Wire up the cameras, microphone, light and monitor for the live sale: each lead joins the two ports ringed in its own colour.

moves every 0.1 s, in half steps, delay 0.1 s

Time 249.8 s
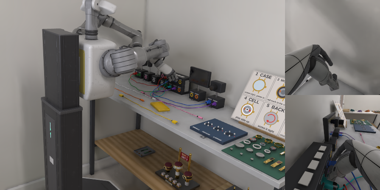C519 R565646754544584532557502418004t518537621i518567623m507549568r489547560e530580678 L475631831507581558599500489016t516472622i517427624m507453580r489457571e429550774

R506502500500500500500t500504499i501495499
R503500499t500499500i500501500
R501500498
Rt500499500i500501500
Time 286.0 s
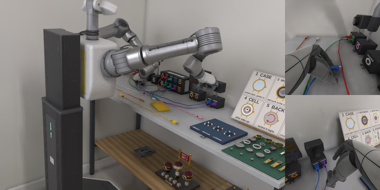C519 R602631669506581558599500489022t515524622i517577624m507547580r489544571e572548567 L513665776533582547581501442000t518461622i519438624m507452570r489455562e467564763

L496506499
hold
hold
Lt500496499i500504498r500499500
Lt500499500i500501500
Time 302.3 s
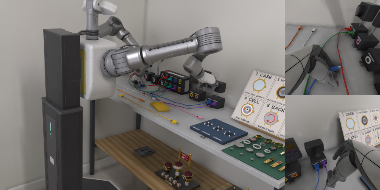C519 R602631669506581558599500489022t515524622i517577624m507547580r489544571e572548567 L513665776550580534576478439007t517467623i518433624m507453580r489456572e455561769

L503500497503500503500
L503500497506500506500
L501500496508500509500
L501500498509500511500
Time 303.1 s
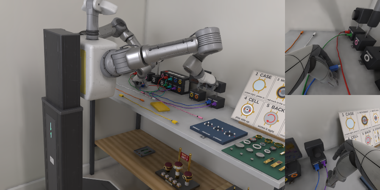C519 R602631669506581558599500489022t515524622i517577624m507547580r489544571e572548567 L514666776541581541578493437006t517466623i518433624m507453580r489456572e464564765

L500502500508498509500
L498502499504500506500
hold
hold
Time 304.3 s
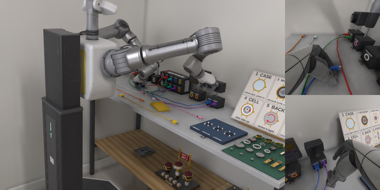C519 R602631669506581558599500489022t515524622i517577624m507547580r489544571e572548567 L514666776537581545578500438000t518461622i519438624m507453579r489456570e467565763

L498496499t500493498i501507497m500500497r500500497
L497490501i501506498m500500497r500500497
L497482501t501494499m500500497r500500497
L498476499m500500497r500500497
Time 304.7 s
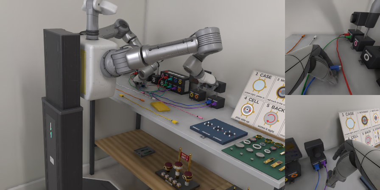C519 R602631669506581558599500489022t515524622i517577624m507547580r489544571e572548567 L514665776537581545578500437000t518460622i519438624m507453575r489456566e466563763

L498474499m500500497r500499497
L498470499
L497474501i501506497m500499498
Lm500499498r500499499
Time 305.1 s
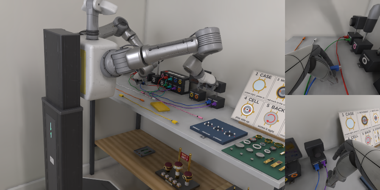C519 R602631669506581558599500489022t515524622i517577624m507547580r489544571e572548567 L514659776537581545578500438000t518460623i519438624m507453571r489455563e465559763

hold
L498500499
hold
L496506499
L496518499
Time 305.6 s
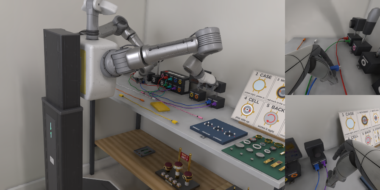C519 R602631669506581558599500489022t515524622i517577624m507547580r489544571e572548567 L514659776537581545578500438000t518460623i519438624m507452570r489455562e465560763

L498528499
L498530499
L496522499
L496510499500500500500
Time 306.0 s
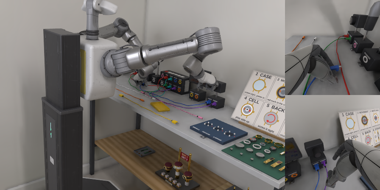C519 R602631669506581558599500489022t515524622i517577624m507547580r489544571e572548567 L514665776536581545578500438000t518460623i519438624m507452570r489455562e467564763

hold
hold
Lt500497499i500503499
Lt500500499i500501500
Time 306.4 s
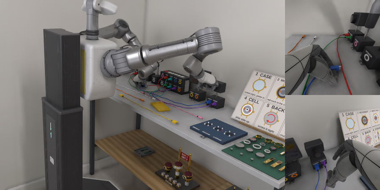C519 R602631669506581558599500489022t515524622i517577624m507547580r489544571e572548567 L514666776536581545578500438000t518461623i519438624m507452570r489455562e467564763

Lt500501500i500499500
hold
Lt500501500i500499499
Li500499500
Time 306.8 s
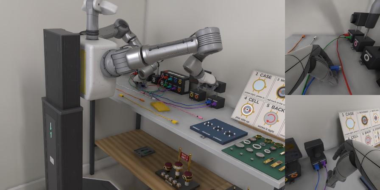C519 R602631669506581558599500489022t515524622i517577624m507547580r489544571e572548567 L514666776536581545578500438002t517462623i519436624m507452570r489455562e467564763

Lt499505500i499495500m500500501
Lt499507500i499493500m500501505r500501504
Lt499509499i499491499m500501507r500501506
Lt498510499i499490499m500500507r500502507
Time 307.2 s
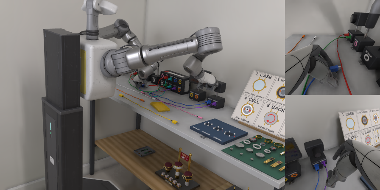C519 R602631669506581558599500489022t515524622i517577624m507547580r489544571e572548567 L514666776536581545578500438012t516469623i518429624m507453574r489456566e467564763

Lt499509499i499491499m500500505r500501505
Lt499506500
Lm500500502r500500502
hold
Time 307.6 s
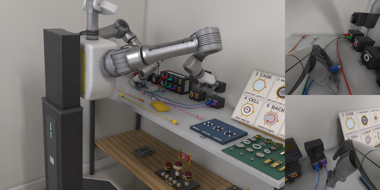C519 R602631669506581558599500489022t515524622i517577624m507547580r489544571e572548567 L514666776536581545578500438025t515478622i517420623m507453580r489457571e467564763

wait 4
L497490501
L498476499
L491466490
L479466476
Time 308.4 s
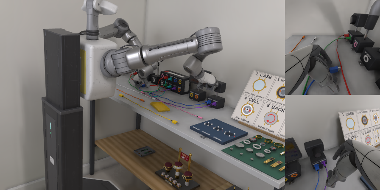C519 R602631669506581558599500489022t515524622i517577624m507547580r489544571e572548567 L514663775537581545578500437025t515478622i517420623m507453580r489457571e465561763

L471470467e498476495
L470476464
L475484473
L488494485
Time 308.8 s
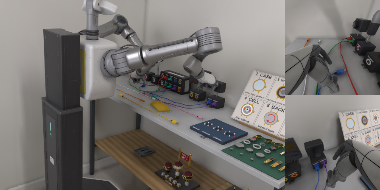C519 R602631669506581558599500489022t515524622i517577624m507547580r489544571e572548567 L508657769537581545578500437025t515478622i517420623m507453580r489457571e464556763

L495500496
hold
hold
L501500509497500497500t500496500i500503500
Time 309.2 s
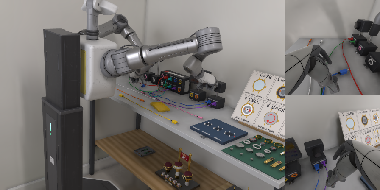C519 R602631669506581558599500489022t515524622i517577624m507547580r489544571e572548567 L508657768536581545578500437025t515478622i517420623m507453580r489457571e464557763

L502502518494502494500t501493500i501506500
L502504524492502491500t502490500i501509501
L502504524491502489500t501495500i501510501
L503502522491502489500t501496500i501504500
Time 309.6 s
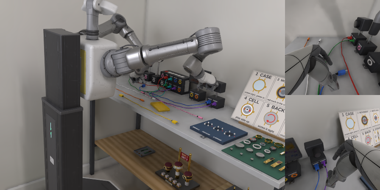C519 R602631669506581558599500489022t515524622i517577624m507547580r489544571e572548567 L509658771541581541577494437014t516470622i518427624m507453580r489457571e459556766

L503502522493502489500t500499500
L503502522493500489500t500495499i500503498m500500499r500500499
L504504520492500491500t500499500i500501500m499500500r499500500
L502508520492502491500t500498500i500501500r499500500
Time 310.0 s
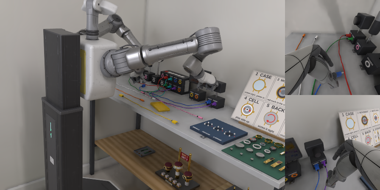C519 R602631669506581558599500489022t515524622i517577624m507547580r489544571e572548567 L510658776547580537576484437008t517467622i518432623m507453579r489457571e453557769

L501512515494502492500t500495499i501505499m500500499r500500498
L499516508t500499500i499500500m500500501r501500500
L499518502t500496499i500504499m500500499r501500499
L501514496t500502501i500499501m500500501r500500501
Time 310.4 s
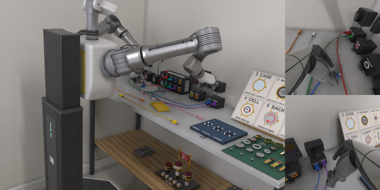C519 R602631669506581558599500489022t515524622i517577624m507547580r489544571e572548567 L511662779551579533575479437004t517464622i518434623m507453579r489457570e452559770

L504506493i500499501
L504504493t499505502
L504504493
L507506492t499506503
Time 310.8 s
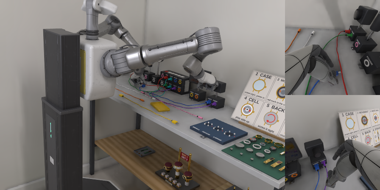C519 R602631669506581558599500489022t515524622i517577624m507547580r489544571e572548567 L512662778551579534575479437003t518463621i519433624m507453580r489457571e453560770

L508506490t499506503
L507506492
L506508494t499506503
hold
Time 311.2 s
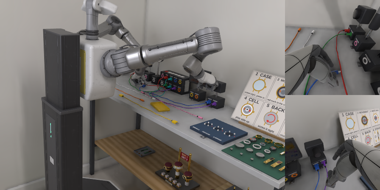C519 R602631669506581558599500489022t515524622i517577624m507547580r489544571e572548567 L514663776550580533575479437010t516469623i518433624m507453580r489457571e455561769

Lt500499500
L497496497t501497499
hold
hold
